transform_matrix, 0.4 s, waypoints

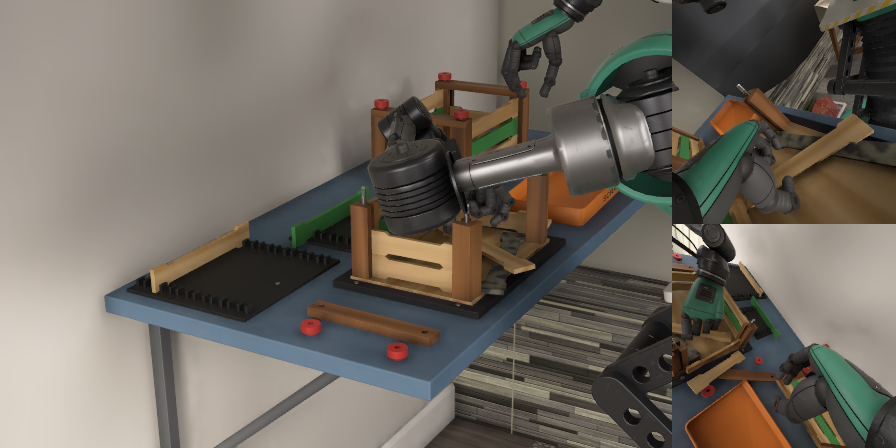R 435 -291 215, -1 0 -100, 90 43 -1, 22, tips 15 28 124, 24 65 126, 6 66 126, -10 40 66, -22 39 59. L 415 -47 44, -7 -3 -100, 54 84 -6, 26, tips 16 -18 106, 16 -75 108, 6 -44 74, -10 -40 66, -22 -40 59. Base. Camera -284 1435 667, 51 -79 -35, -84 -54 -3
right matrix: -0.428 0.904 -0.010 0.435 0.904 0.428 0.004 -0.291 0.008 -0.008 -1.000 0.215; gripper: 0.022; thumb: 0.015 0.028 0.124; index: 0.024 0.065 0.126; middle: 0.006 0.066 0.126; ring: -0.010 0.040 0.066; little: -0.022 0.039 0.059
left matrix: -0.836 0.544 -0.067 0.415 0.547 0.837 -0.028 -0.047 0.041 -0.060 -0.997 0.044; gripper: 0.026; thumb: 0.016 -0.018 0.106; index: 0.016 -0.075 0.108; middle: 0.006 -0.044 0.074; ring: -0.010 -0.040 0.066; little: -0.022 -0.040 0.059
base: 0.000 0.000 0.000

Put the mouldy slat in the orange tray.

right matrix: -0.428 0.904 -0.010 0.435 0.904 0.428 0.004 -0.292 0.008 -0.008 -1.000 0.215
left matrix: -0.836 0.544 -0.071 0.416 0.546 0.837 -0.026 -0.046 0.045 -0.061 -0.997 0.013; thumb: 0.016 -0.018 0.107; index: 0.016 -0.076 0.108; little: -0.021 -0.040 0.060
